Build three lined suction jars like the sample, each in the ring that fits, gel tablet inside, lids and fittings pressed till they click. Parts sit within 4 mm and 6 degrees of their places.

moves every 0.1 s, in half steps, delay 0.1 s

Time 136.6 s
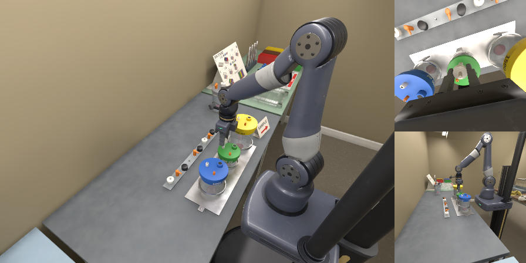C539 R537654425501600500550500587030e576534381

R504508501
R504508501
R502510500
R500510502
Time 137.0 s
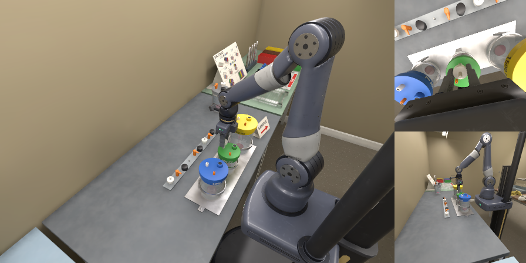C539 R537656425501600501550499587030e575535382

R500510500
R502510500
R502510500
R500512500
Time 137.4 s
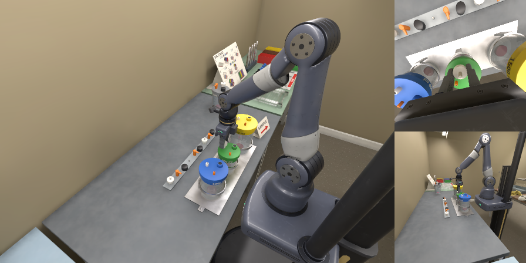C539 R537659425500600501550499587030e574535384

R500512500
R502512500
R502516500
R500522500
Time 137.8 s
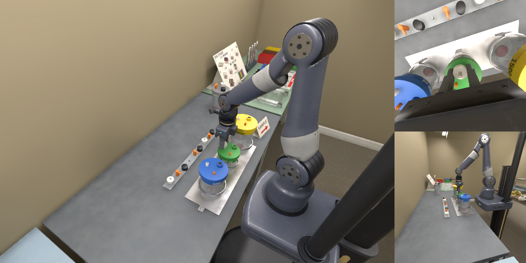C539 R537660425500600501550499587030e573536385

R500524500
R500500500
hold
hold
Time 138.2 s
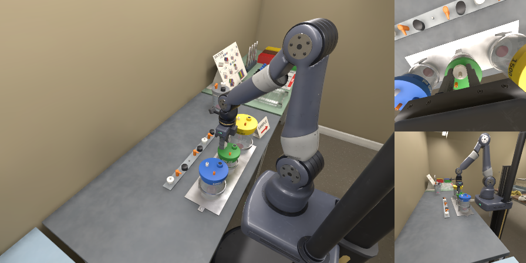C539 R537660425500600501550499587030e573536385

hold
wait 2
R502500500500500500510
hold
hold
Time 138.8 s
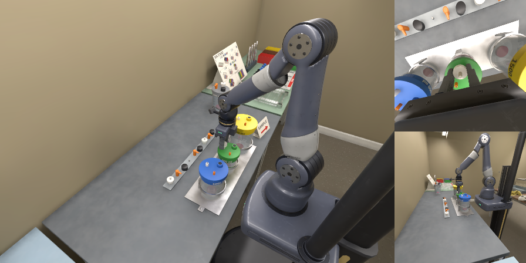C539 R537660425500600501550499587032e573536385

hold
R500486500
R500458498
R500432500
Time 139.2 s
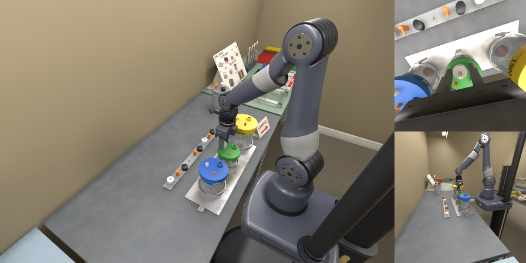C539 R537659425500600501550499587040e573535384

R493422505
R480438513500500500495
R462478522
R448518532498500500497
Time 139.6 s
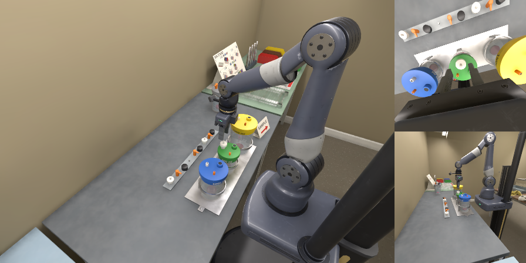C539 R535644426500600501550499587036e580533377

R439550538
R432570541500500500497
R428582542
R428590542500500502500
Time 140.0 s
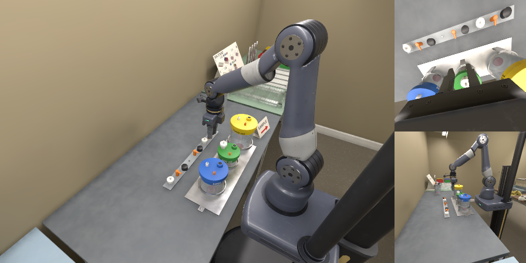C539 R522653434501600500550499587030e566538389

R432594543
R443588537500500502497
R459576523
R478558512
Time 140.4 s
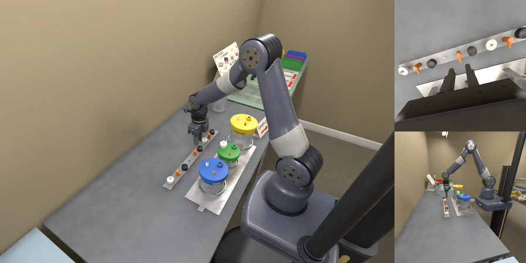C539 R508673443501600499550500587027e549551404

R493536505
R500522502
hold
R502502498
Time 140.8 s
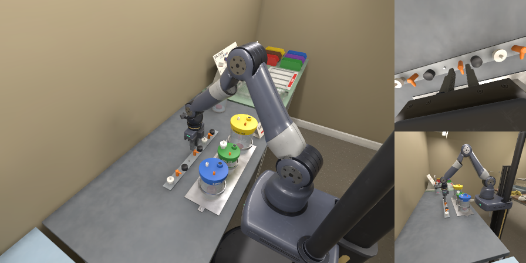C539 R504682444500600500550500587027e543557409

hold
hold
R504522499
R505544497500502498500
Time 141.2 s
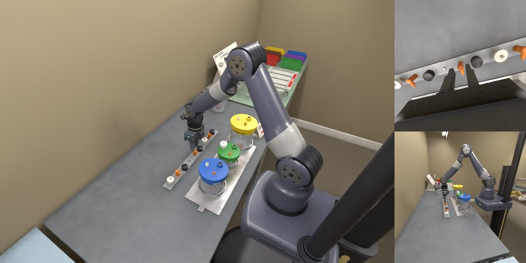C539 R504682444500600500550500587027e543557409

R504546499
R502532500
R502516500
hold
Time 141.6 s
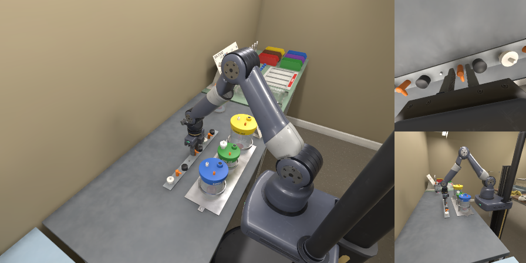C539 R505691444501600500551500586027e539562412

hold
R502498498500500500473
hold
hold
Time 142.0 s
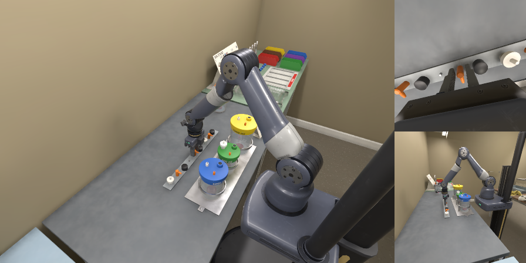C539 R505692444501600500551500586023e539562413

hold
hold
hold
R502466500
R505430497
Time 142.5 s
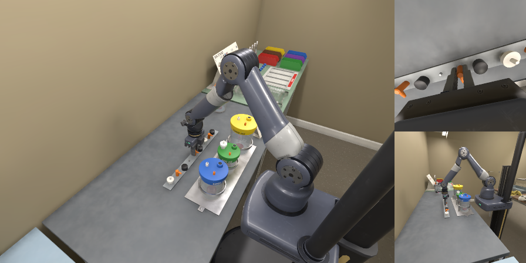C539 R505692444501600500551500586015e539562413

R519410485
R535404474
R549400462500498500500
R561398454
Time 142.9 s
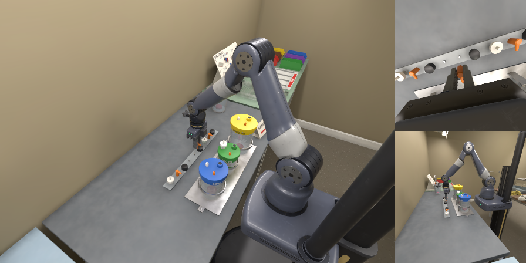C539 R509674441501600500551499586015e548551404

R565398451
R565402451
R561416452
R559436453
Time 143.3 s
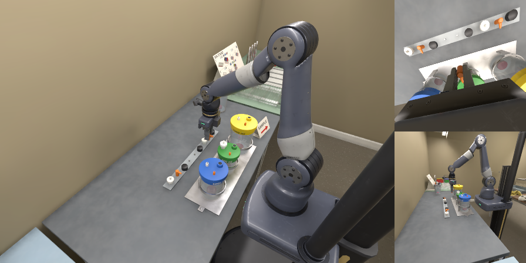C539 R522652431500600501550499587015e568537387

R566462449
R572490446
R565510452
R551524462
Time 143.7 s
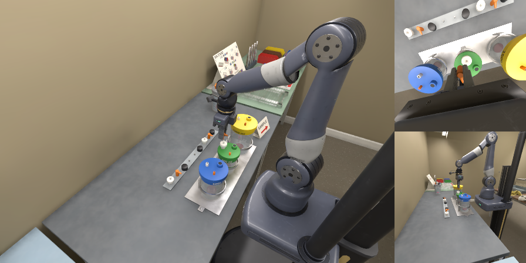C539 R536643420500600500550499587015e583533373

R530540477
R514550490
R504542499
R502530500
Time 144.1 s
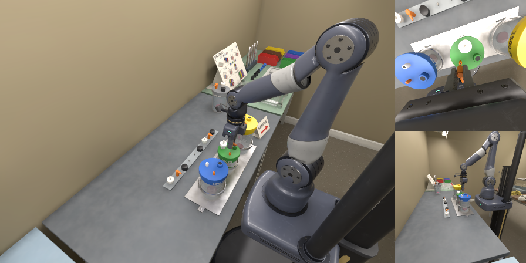C539 R543651414501600500550500587015e584533371

R502514500
hold
hold
hold
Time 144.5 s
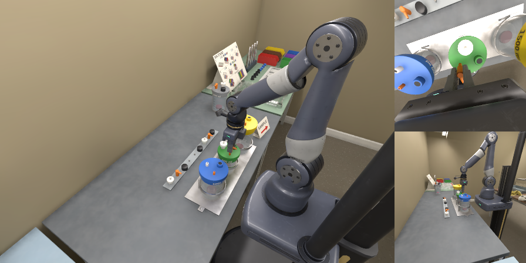C539 R544655414501600500550500587015e582533374

R500500500
R500504500
R500506502
R500506502
R500506502
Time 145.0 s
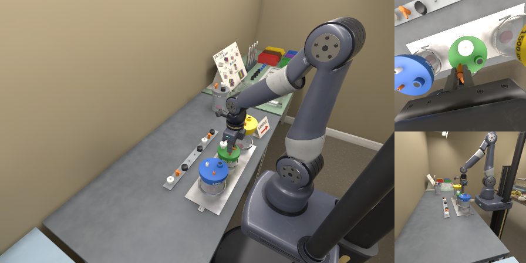C539 R544656414501600500550500587015e581533375

R500510500
R500512500
R502510500
R502510500
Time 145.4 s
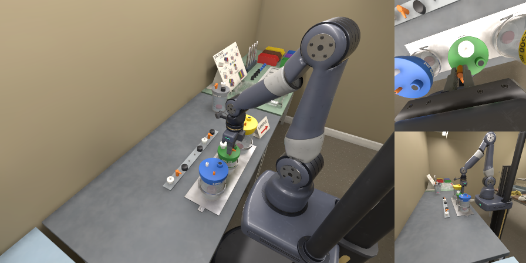C539 R543658414501600500550500587015e580533376

R500512500
R500512500
R500510500
R500514500
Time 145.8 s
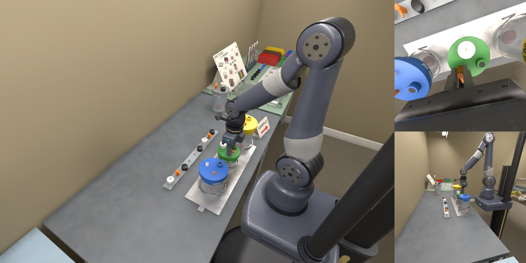C539 R544660414501600500550500587015e578534378

R500518502
R500520500
R500500500
hold
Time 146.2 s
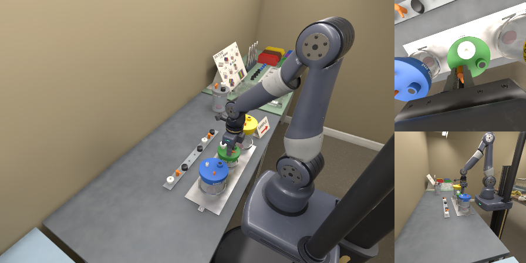C539 R544661414501600500550500587015e577534379

hold
hold
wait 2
R502498502500502500510
hold
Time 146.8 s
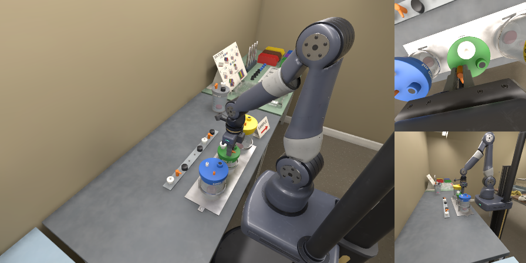C539 R543661414501600500550500587015e578534378

R500500500
hold
R500482500
R502448500
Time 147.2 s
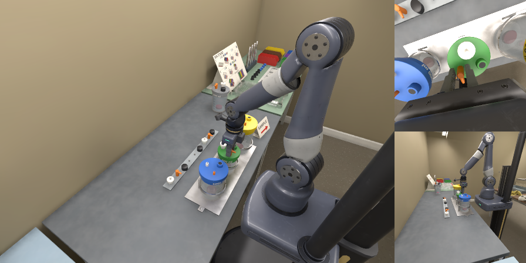C539 R543661414501600500551500586025e578534378

R497430504
R492434513
R471454536500498500508
R446480566
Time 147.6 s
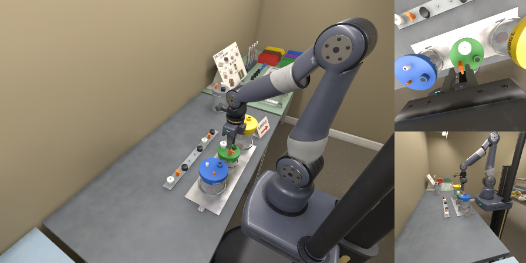C539 R542648415500600500551500586025e585533370

R435502580500500500508
R443516569
R448536564
R446566566
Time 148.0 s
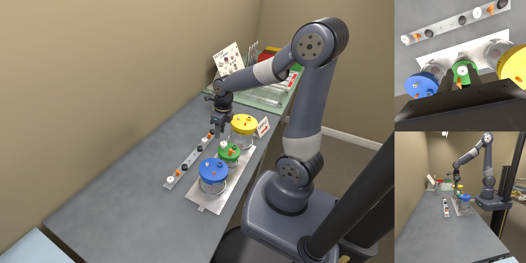C539 R530647430501600500550500586035e575535382

R443586569500500502504
R443594571
R448592564
R456584555
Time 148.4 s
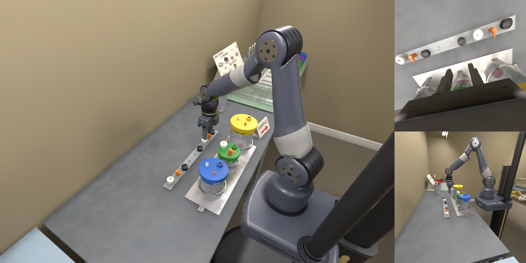C539 R518663445500600499550500586039e558545401

R469572537
R487566518
R497552506
R502534500
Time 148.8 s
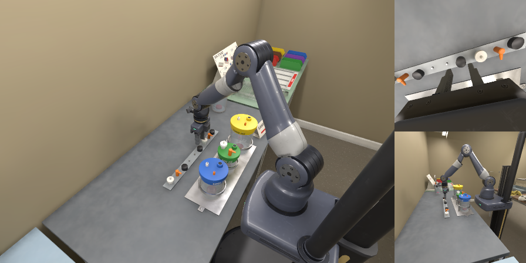C539 R511680453500600499550500586039e547557413

R502520498
R502508498
hold
hold
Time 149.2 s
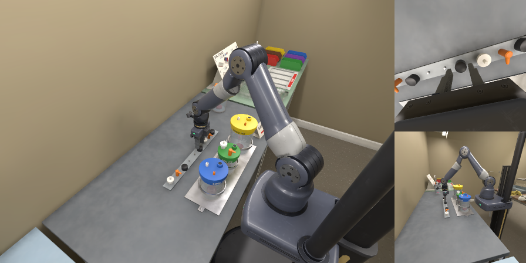C539 R511686453500600500550500586039e545559415

hold
R502518500
R502536500500500498500
R502536500
R502524498
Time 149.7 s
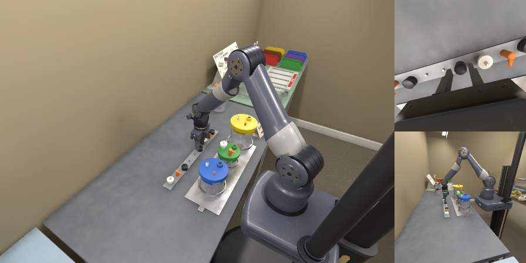C539 R511689453500600500550500586039e544562417

R502512498
hold
hold
R502498500500500500480
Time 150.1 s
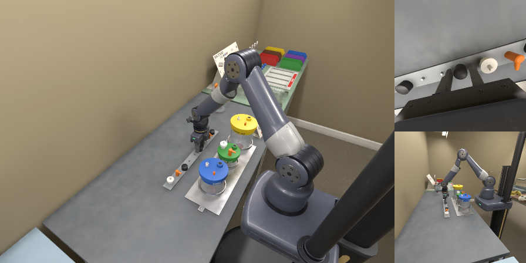C539 R511693453501600500550500586039e542564418

hold
hold
hold
hold
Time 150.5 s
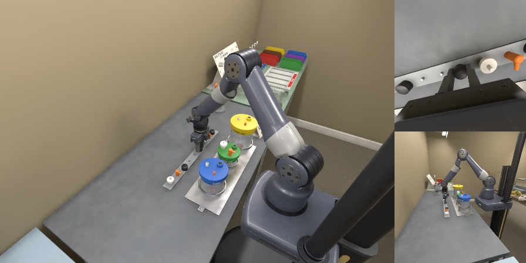C539 R511693453501600500550500586030e543564418

hold
R502468498
R502436498
R505418497
R510418492
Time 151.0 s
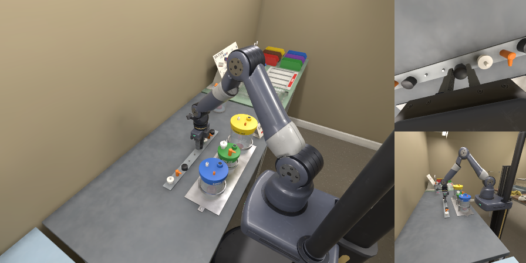C539 R512686453501600500550500586030e545560416

R525418482
R544418469
R556416459
R563410454
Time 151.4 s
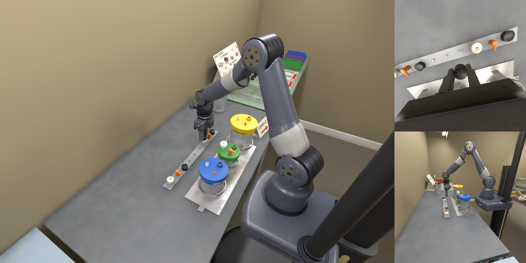C539 R517669450501600500550500586030e555548406

R565410454
R565416454
R556438459
R551462462
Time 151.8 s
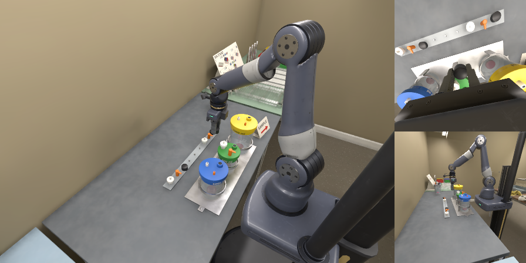C539 R530650440500600500550500586030e571537389

R562482456
R574496448
R567512453
R549526466
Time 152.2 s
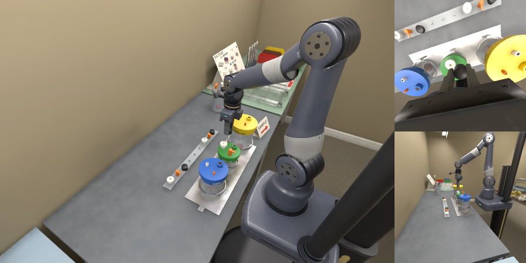C539 R544645430500600500550500586030e582533376

R525540484
R507550495
R500544500
R500526500
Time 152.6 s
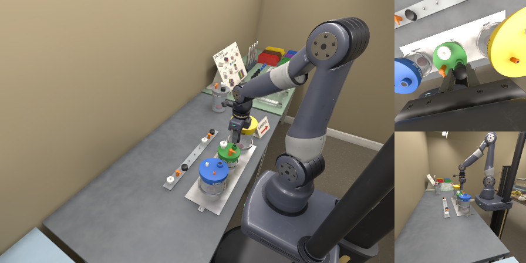C539 R550653425501600500550500586030e582533377

R502512500
hold
R500500500
hold
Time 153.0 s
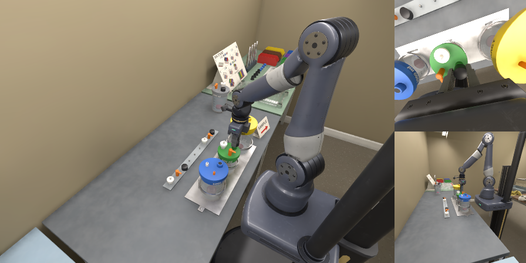C539 R550657425501600500550500586030e580534380

hold
R498502500
R496506499498500500500
R498510500
R500510500
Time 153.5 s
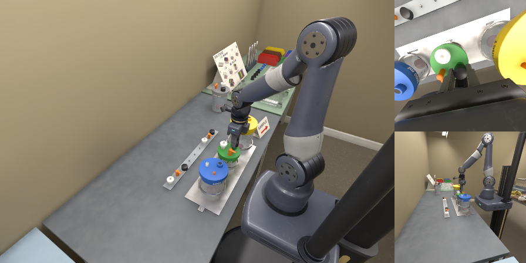C539 R550657425501600499550500586030e580534380

R500510500
R500512500
R502512500
R502510500
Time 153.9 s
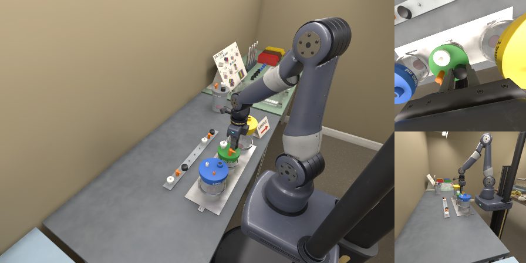C539 R549660425501600499550500586030e578534383

R500510500
R500512500
R500512500
R500514500
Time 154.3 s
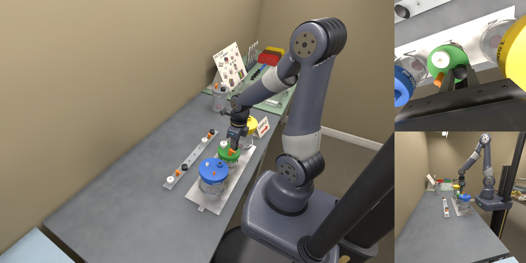C539 R550662425501600499550500586030e577535384

R500518500
R500520500
R500500500
hold
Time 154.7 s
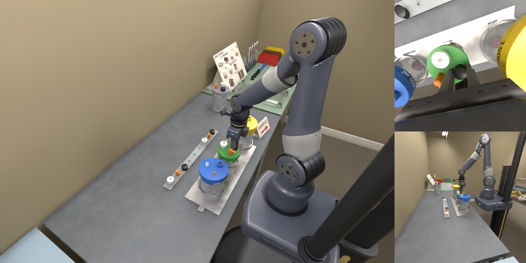C539 R550662425501600499551500586030e577535385

hold
hold
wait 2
R500498500500500500510
hold
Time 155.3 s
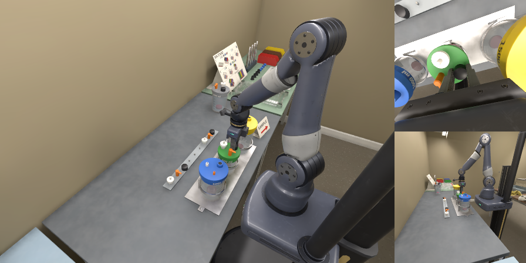C539 R549662425501600499550500586030e577535385

hold
R502500500
R502484500
R502454500
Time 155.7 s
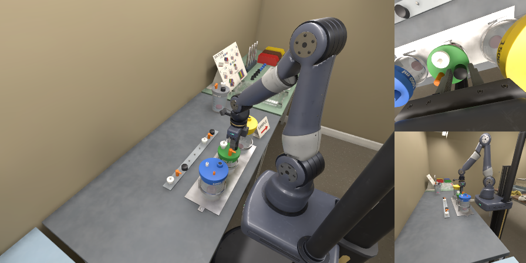C539 R550662425501600499550500586040e577535384

R500426498
R496412497
R477418490
R443444478
